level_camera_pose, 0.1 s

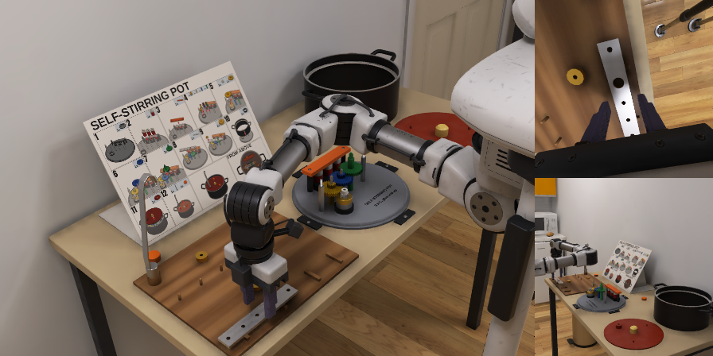R -59 788 796, 0 100 0, 72 0 -69, 44. Base. Camera 835, -3 54 84, 100 6 0
R485697449500600500572500431044 B500500500

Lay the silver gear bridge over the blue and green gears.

R485700449500600500572500431044
